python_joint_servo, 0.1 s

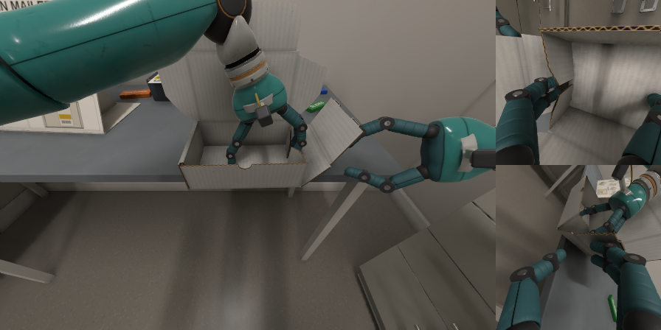R joints 7 26 8 108 88 -74 -39, 401 -184 828, 33 86 -39, 55 16 82, 36, tips 0 -27 146, 12 25 146, -12 26 146. L joints 61 20 -47 85 63 -81 -28, 454 -64 800, -4 -40 -91, -4 91 -40, 118, tips 0 102 126, 12 -33 147, -12 -33 147. Torso joints 467. Base. Head 0 45. Camera 188 -1 1019, 71 0 -70, 0 -100 0
right.servo_j([0.123, 0.458, 0.137, 1.885, 1.532, -1.295, -0.687])
right.gripper.move(0.036)
right.move_thumb(0.000, -0.027, 0.146)
right.move_index(0.012, 0.025, 0.146)
right.move_middle(-0.012, 0.026, 0.146)
left.servo_j([1.062, 0.350, -0.822, 1.481, 1.094, -1.421, -0.486])
left.gripper.move(0.118)
left.move_thumb(0.000, 0.102, 0.126)
left.move_index(0.012, -0.033, 0.147)
left.move_middle(-0.012, -0.033, 0.147)
torso.move(0.467)
base.move(0.000, 0.000, 0.000)
head.move(-0.001, 0.783)

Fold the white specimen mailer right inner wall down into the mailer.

right.servo_j([0.221, 0.500, 0.089, 1.838, 1.534, -1.340, -0.927])
right.gripper.move(0.037)
right.move_thumb(0.000, -0.028, 0.146)
right.move_index(0.012, 0.027, 0.146)
right.move_middle(-0.012, 0.025, 0.145)
left.servo_j([0.939, 0.421, -0.752, 1.602, 1.118, -1.292, -0.558])
left.gripper.move(0.116)
left.move_thumb(0.000, 0.101, 0.126)
left.move_middle(-0.012, -0.031, 0.146)
